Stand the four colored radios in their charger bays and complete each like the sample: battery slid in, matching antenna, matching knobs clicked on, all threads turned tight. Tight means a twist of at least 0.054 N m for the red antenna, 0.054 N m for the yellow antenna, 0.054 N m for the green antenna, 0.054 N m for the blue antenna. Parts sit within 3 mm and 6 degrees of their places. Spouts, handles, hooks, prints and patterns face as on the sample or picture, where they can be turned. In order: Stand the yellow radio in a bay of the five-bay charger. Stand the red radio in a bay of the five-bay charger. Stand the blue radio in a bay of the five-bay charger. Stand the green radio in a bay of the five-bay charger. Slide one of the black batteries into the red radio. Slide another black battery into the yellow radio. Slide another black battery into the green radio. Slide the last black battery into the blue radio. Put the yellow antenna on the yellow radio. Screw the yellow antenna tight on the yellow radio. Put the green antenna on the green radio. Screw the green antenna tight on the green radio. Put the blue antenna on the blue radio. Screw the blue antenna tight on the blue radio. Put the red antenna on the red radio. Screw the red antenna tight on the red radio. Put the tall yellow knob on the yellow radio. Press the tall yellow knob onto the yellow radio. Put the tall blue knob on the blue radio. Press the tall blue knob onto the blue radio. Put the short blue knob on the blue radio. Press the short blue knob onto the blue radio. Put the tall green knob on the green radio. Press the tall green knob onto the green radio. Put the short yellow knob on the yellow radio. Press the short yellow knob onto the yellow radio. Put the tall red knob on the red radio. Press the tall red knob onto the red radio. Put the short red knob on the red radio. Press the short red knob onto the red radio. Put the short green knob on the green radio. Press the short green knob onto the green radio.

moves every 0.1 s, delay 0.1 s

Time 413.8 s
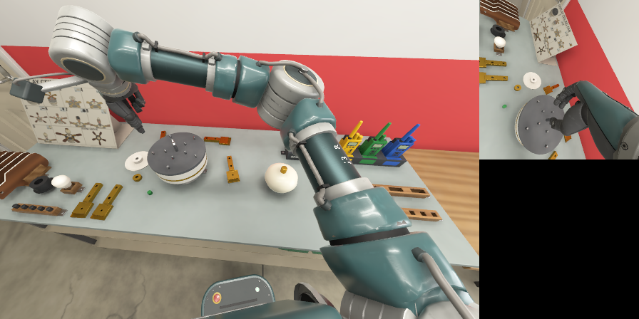C549 R430570336510599506431503573026t515526625i523568626m506568625r490540566l479539559e525538322 E491550

R468556479501489501500e483506496
R475560483502488500500e483525498
R480563486502488500500e488541500
R485566490501489501500e492543499
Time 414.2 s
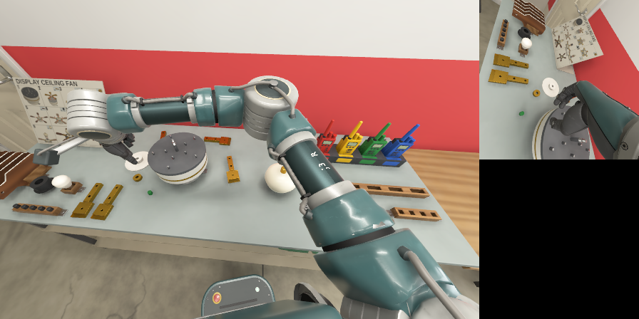C549 R417595328509599509420502560026t515526625i523568626m506568625r490540566l479539559e516544321 E491550

R489566492501489501500e495551497
R494563494502489500500e500557495
R497555496501491501500e503556492
R500544498501494501500e504543492
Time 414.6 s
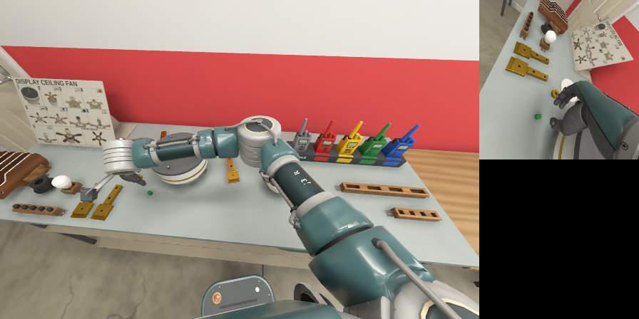C549 R413622325507599512411501546026t515526625i523568626m506568625r490540566l479539559e514565319 E491550

R501529500501497500500e503525494
R501514500e501511497
Re500504499
hold
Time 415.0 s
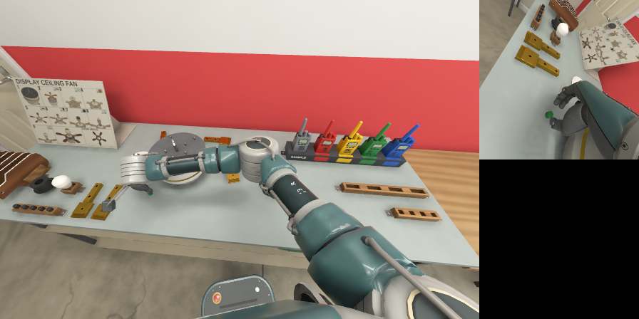C549 R413633325506599513409500542026t515526625i523568626m506568625r490540566l479539559e515577317 E491550

hold
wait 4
R501499500
hold
hold
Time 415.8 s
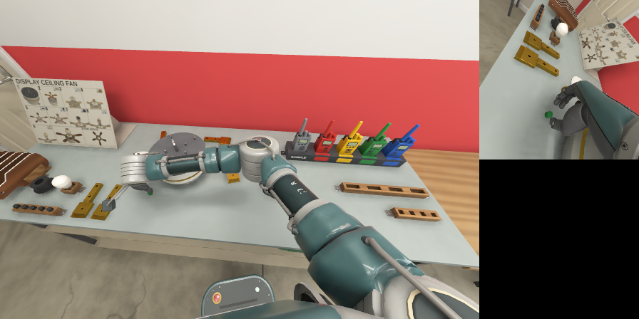C549 R413632325506599513410500543026t515526625i523568626m506568625r490540566l479539559e515577317 E491550

hold
R502507498500499500500
R504515497e504513497
R504517498e504518495
R502513499e503516495
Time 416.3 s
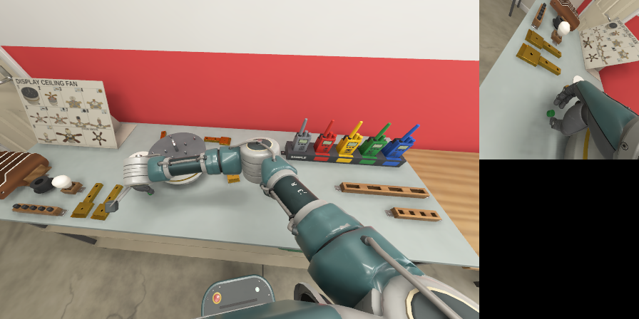C549 R413635325506599513409500542026t515526625i523568626m506568625r490540566l479539559e516579317 E491550

R501507500e501511496
Re501505498
R501503499500500500500i501501500
hold
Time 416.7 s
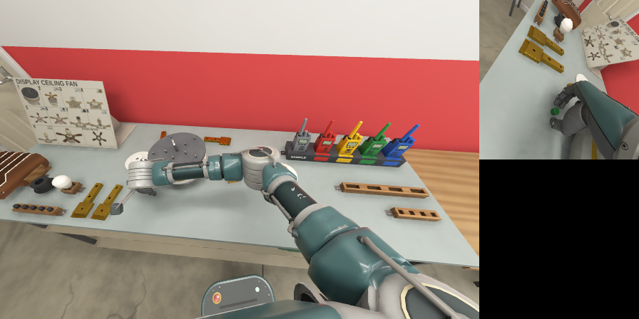C549 R414638325506599513409500542026t515526625i523567626m506568625r490540566l479539559e516584315 E491550

hold
R500502499t500506500i500495500m500495500
hold
Rt500506500i500495500m500495500
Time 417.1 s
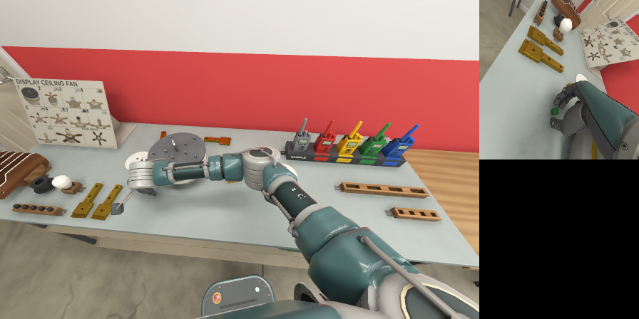C549 R414638325505599513409499542024t515527625i524567625m506567625r490540566l479539559e517584315 E491550

Rt500505500i500494500m500495500
Rt500505500i500494500m500495500
Rt500505500i500493500m500495500
Rt500505500i500492499m500494500
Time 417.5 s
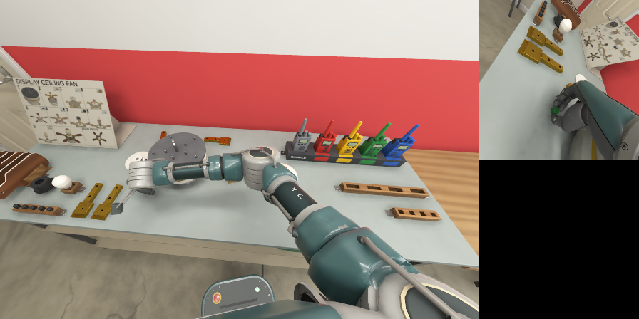C549 R413638325505599513409499542011t515535625i524563626m506560626r490540566l479539559e517584315 E491550

Rt500500499i500497499m500494500
Rt500504498i499495498m500499499
Rt501511497i498493498m500498498r500500499l500500499
Rt501517495i498490497m499496497r500500497l501500497
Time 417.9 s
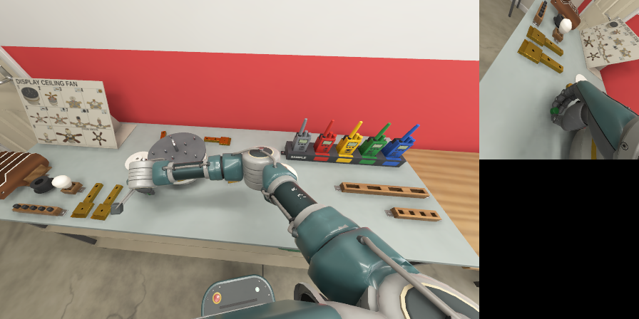C549 R413638325505599513409499542008t515535625i524560626m507555626r490540566l479539559e517584315 E491550

Rt502519494i498489497m499493497
R501501499i498488496r500500497l501501497
R501490498500501499500t503516494r500500497l501501497
R500480497m500498499
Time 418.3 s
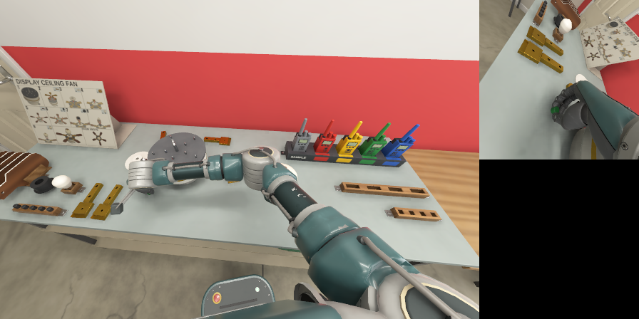C549 R414638325505599513409499542003t514538624i525561627m506552624r490540563l479539556e517584315 E491550

R499481497500501500500i497486495r500500497l500500498
hold
Rt504514495r500501497l500500498
hold
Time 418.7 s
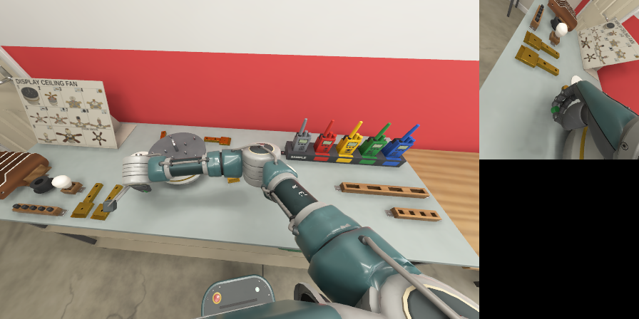C549 R414632325506599513410500543002t513539624i526561626m506552624r490540559l479540553e516582316 E491550

R501496499
R502475499500503500500t505515495i496485495r499501499l500501499e500485505
R505452500500507500500e499475508
R509437501500509500500e502458512
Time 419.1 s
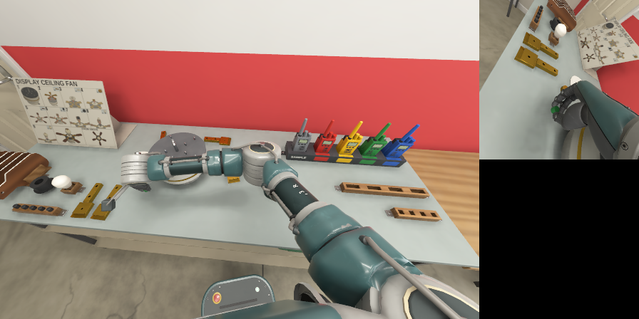C549 R414629325506599512410500545002t514539624i526561626m506552624r490541557l479540552e517579317 E491550

R515434502500509500500m500499500r500502499l500501499e507442514
R521434504500509500500e513436512
R528437504499510500500
R535442505499510500500
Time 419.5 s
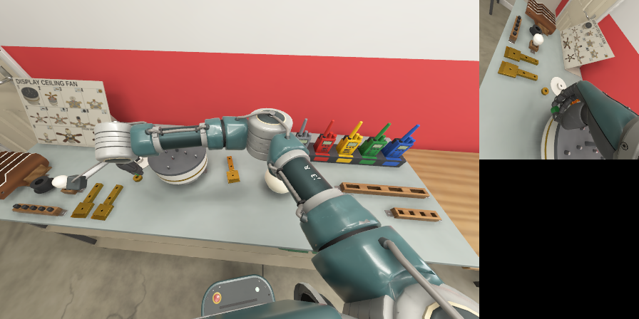C549 R420603326507599512417499556002t514539624i526561627m506552624r490543556l478541551e520558322 E491550

R542447507500510500500e533459504
R548452509500510500500e539459502
R553457509499509500500
R557464509499509500500
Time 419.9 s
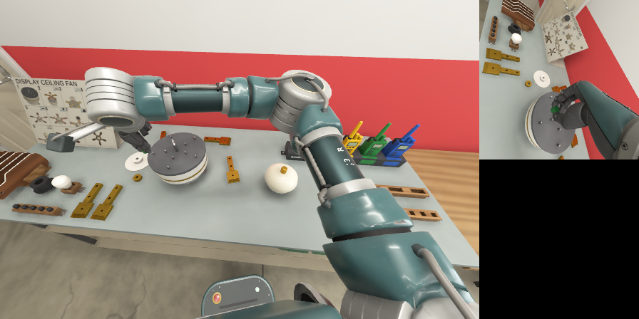C549 R437579329508599510426499568002t514539624i526561627m506552624r490543556l478542551e533541324 E491550

R560470511500510499500t506515494i495484494m500500499
R562475511500510499500
R564480511499509499500e556494490
R565485512499509500500i497485495m501501501e558498486
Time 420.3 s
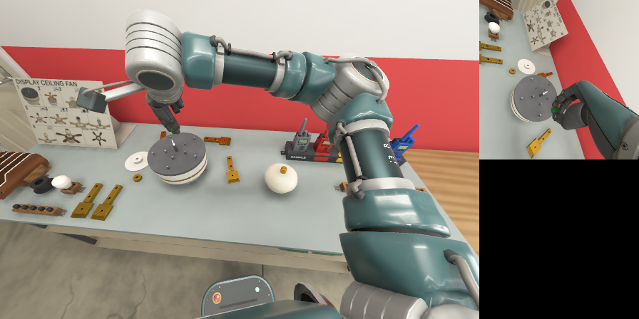C549 R462566334509599509436499577002t515539624i524561627m506552623r490543556l478542551e554536323 E491550

R566488512500509500500e557502482
R566492512500510499500e555506479
R566495512499510499500e553507475
R565497512499510500500
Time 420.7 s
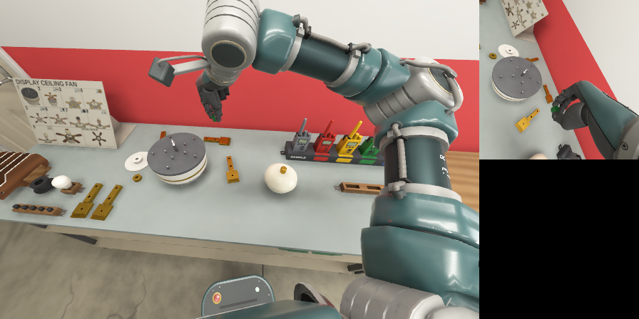C549 R490560340510599507448499585003t516539624i524562627m506552624r490543556l478542551e578536316 E491550

R566499511500509500500t503510497i498487495m500503501
R566500511500509499500
R566500512500510499500i497486495
R566501512500510500500m500501501
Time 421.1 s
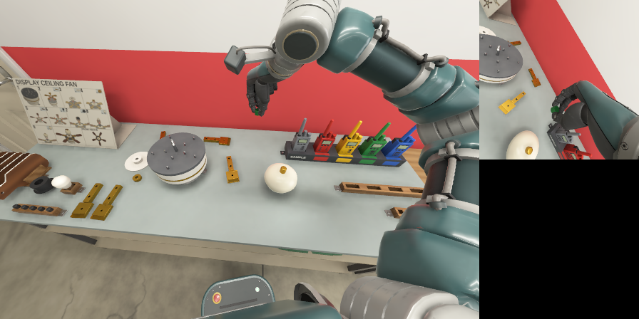C549 R518560345510599505460500592004t516538624i525561626m506554624r490543556l478542551e599541303 E491550

R566501512500509500500
R566501511500509500500
R566501511500510499500t503512496i497486495
R566501511500510499500t503514495i497485495m500501500
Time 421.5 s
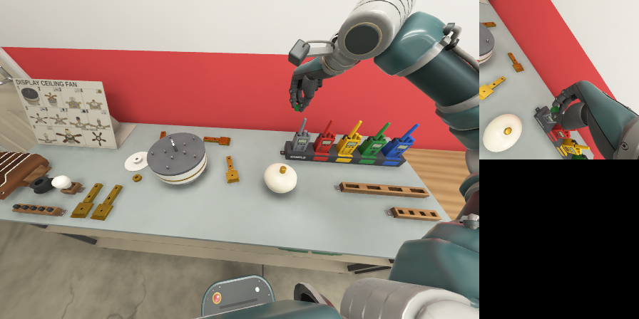C549 R546560351510599503473500596004t516538624i524561626m506553625r490543556l478542551e613546287 E491550

R566500512500510500500t503515495i497484495m501500500
R566501512500510500500t504516494i497484494
R566501511500509500500
R566501511501509500500i496485494
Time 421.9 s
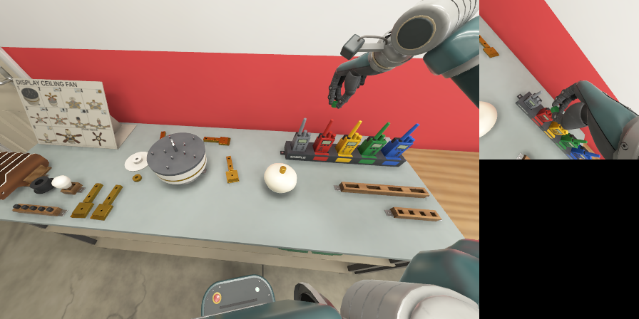C549 R575561357510599501487500599003t516539624i525561627m507553624r490543556l478542551e620549275 E491550

R566500511501510499500
R566502511500510499500
R565504511500510500500
R565508511501510500500t502515495i498484495
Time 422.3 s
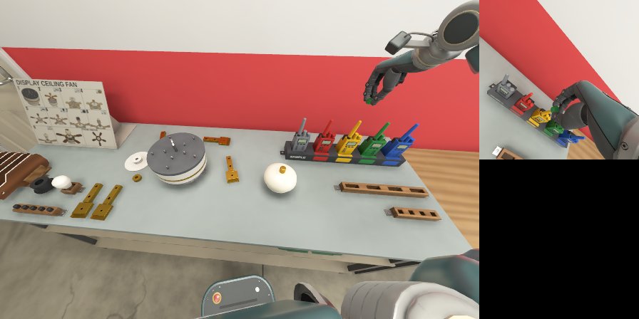C549 R603562363510599499501501600003t516539624i524562627m507553624r490543556l478542551e622550269 E491550

R563514511501509499500
R560523511500509499500
R555533510500510499500e498501502
R547544508501510500500e499503500
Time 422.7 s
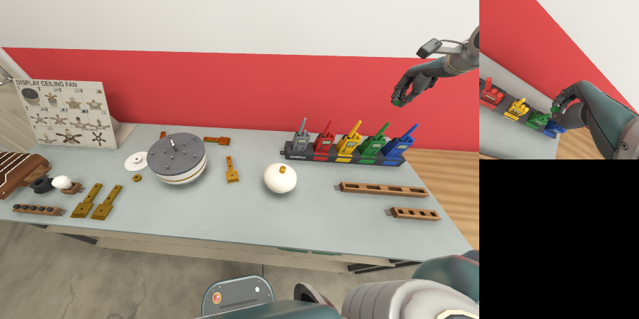C549 R631568368510600498515501599003t516539624i526561627m507553625r490543556l478542551e622551269 E491550

R537552506501509500500e499506500
R524555504501509499500i496484494m499500500e500508500
R512552502501508499500e500507500
R504541500501505499500e501505500
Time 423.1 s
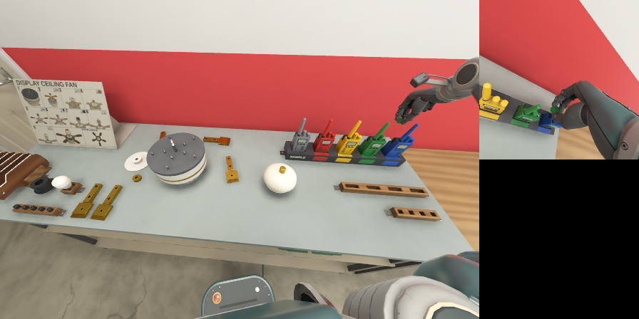C549 R647589371509600497529501596003t515539624i526561627m507553625r490543556l478542551e622553269 E491550

R500528499501503500500e500503501
R498513499t504510497i496487496
R498504499m500501500
Ri496486495
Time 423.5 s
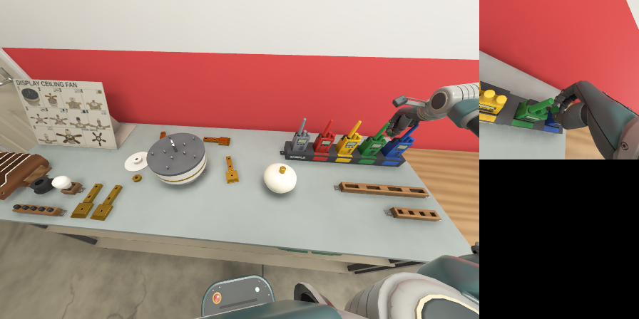C549 R649602372509600497534500594003t514539624i525561627m506554625r490543556l478542551e622554268 E491550

Rt504511496i497486495
hold
hold
hold
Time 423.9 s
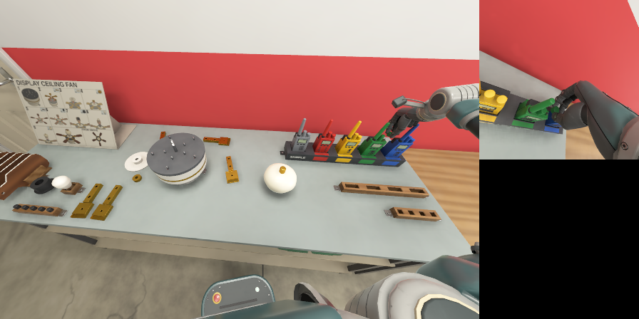C549 R649603372509600497534500594004t515538624i525561627m506553624r490543556l478542551e622554268 E491550

hold
R498498498
hold
hold
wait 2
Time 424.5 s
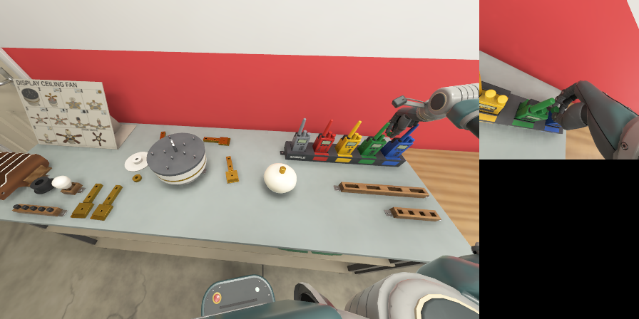C549 R649602371509600497534500594004t515538624i525561627m506554624r490543556l478542551e622554267 E491550

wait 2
R497501498
R495503496499500500500
R495504496
R496504497
R497504498
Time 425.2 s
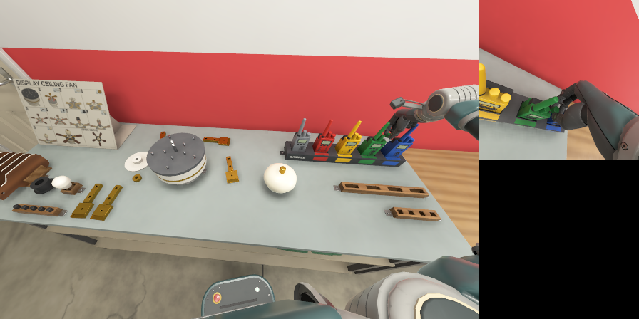C549 R648604371509600496534501594004t515538624i525561627m506554624r490543556l478542551e622554267 E491550

R498504498
R499505498
R499505499
R499504499
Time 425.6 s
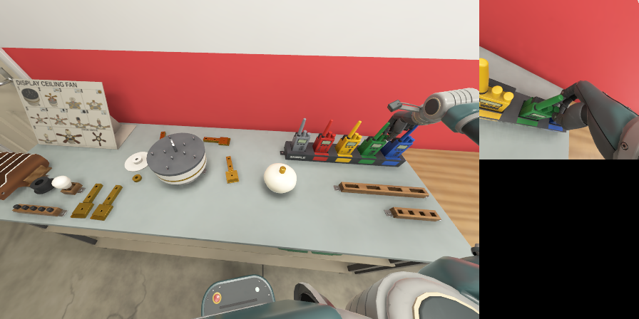C549 R647606371509600496534500594004t515538624i525561627m506553624r490543556l478542551e623555267 E491550

Rt503512496i497486495
Rt503514495i497485494m501500500
Rt504515494i497484494
Ri497485495
